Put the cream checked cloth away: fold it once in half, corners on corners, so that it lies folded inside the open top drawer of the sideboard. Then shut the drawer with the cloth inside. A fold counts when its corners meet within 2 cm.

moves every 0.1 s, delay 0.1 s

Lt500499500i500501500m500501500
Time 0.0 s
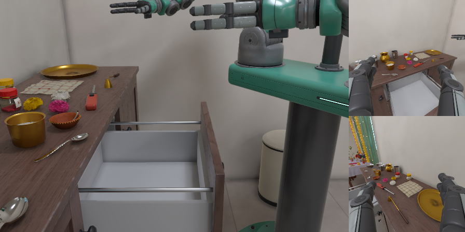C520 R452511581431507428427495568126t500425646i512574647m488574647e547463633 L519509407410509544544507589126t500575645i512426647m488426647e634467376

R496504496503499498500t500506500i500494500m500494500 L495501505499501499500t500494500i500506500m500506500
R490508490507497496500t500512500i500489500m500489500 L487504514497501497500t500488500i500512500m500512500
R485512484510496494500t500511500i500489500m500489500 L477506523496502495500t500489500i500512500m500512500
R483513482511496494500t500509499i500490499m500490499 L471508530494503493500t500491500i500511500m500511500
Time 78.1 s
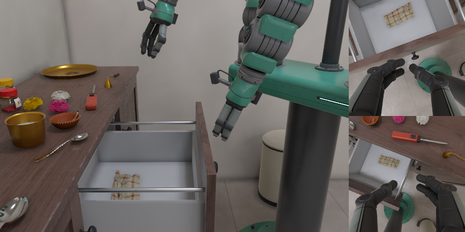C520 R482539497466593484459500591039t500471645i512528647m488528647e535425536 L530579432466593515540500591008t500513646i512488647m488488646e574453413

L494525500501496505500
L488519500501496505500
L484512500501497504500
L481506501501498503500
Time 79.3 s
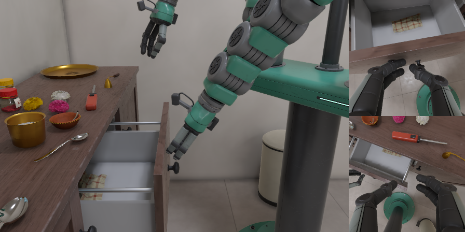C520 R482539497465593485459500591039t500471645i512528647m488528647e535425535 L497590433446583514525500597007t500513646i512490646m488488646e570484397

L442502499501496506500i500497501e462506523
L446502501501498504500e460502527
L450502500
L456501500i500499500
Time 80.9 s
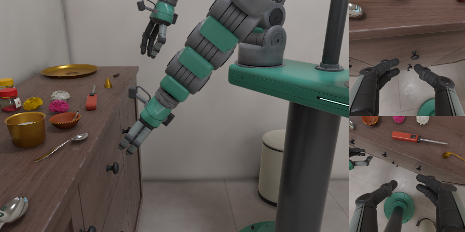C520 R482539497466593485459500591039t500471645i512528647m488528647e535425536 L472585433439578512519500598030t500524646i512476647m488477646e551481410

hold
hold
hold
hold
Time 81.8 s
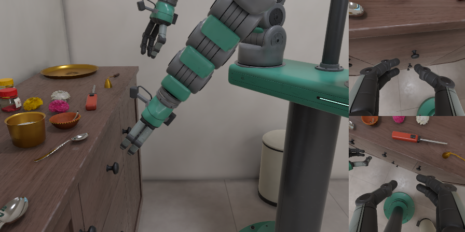C520 R482539497466593485459500591039t500471645i512528647m488528647e535425536 L473585433440579512520500598030t500524646i512477647m488477646e551480410

done
